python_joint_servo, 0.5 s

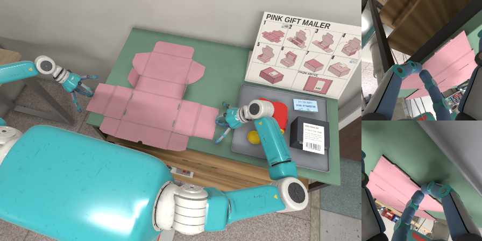R joints 31 65 -28 99 -77 78 24, 431 -302 835, -2 60 -80, -100 -5 -1, 126, tips 0 -95 109, 8 0 123, 0 92 111, -4 0 121. L joints 49 83 -62 110 -63 52 26, 406 291 837, 3 -59 -81, 100 5 0, 126, tips 0 94 110, 9 0 123, 0 -92 111, -4 0 122. Torso joints 383. Base. Camera -16 -289 1723, 42 15 -90, 29 -96 -2
right.servo_j([0.541, 1.136, -0.485, 1.733, -1.336, 1.356, 0.412])
right.gripper.move(0.126)
right.move_thumb(0.000, -0.095, 0.109)
right.move_index(0.008, 0.000, 0.123)
right.move_middle(0.000, 0.092, 0.111)
right.move_ring(-0.004, 0.000, 0.121)
left.servo_j([0.861, 1.449, -1.079, 1.927, -1.102, 0.913, 0.461])
left.gripper.move(0.126)
left.move_thumb(0.000, 0.094, 0.110)
left.move_index(0.009, 0.000, 0.123)
left.move_middle(0.000, -0.092, 0.111)
left.move_ring(-0.004, 0.000, 0.122)
torso.move(0.383)
base.move(0.000, 0.000, 0.000)

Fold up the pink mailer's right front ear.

right.servo_j([0.538, 1.129, -0.493, 1.731, -1.347, 1.348, 0.410])
right.move_index(0.022, 0.000, 0.128)
right.move_middle(0.000, 0.093, 0.111)
right.move_ring(-0.003, 0.000, 0.121)
left.servo_j([0.857, 1.436, -1.088, 1.924, -1.120, 0.903, 0.468])
left.move_middle(0.000, -0.093, 0.112)
left.move_ring(-0.004, 0.000, 0.121)
base.move(0.000, 0.000, 0.001)
